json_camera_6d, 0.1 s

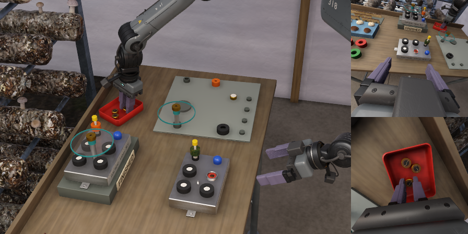R -169 -35 1834, -11 77 63, -73 -49 48, 21. L 237 127 1370, -79 24 57, 35 -59 73, 94. Base. Camera 1111, -5 -79 -61
{"right": {"position": [-0.169, -0.035, 1.834], "rotation": [-0.678, 0.409, -0.611, -0.727, -0.495, 0.476], "gripper": 0.021}, "left": {"position": [0.237, 0.127, 1.370], "rotation": [-0.508, -0.773, -0.380, 0.348, -0.588, 0.731], "gripper": 0.094}, "base": [0.000, 0.000, 0.000]}

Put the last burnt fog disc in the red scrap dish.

{"right": {"position": [-0.169, -0.035, 1.834], "rotation": [-0.678, 0.409, -0.610, -0.727, -0.494, 0.477], "gripper": 0.036}, "left": {"position": [0.237, 0.127, 1.370], "rotation": [-0.508, -0.773, -0.380, 0.348, -0.588, 0.731], "gripper": 0.094}, "base": [0.000, 0.000, 0.000]}
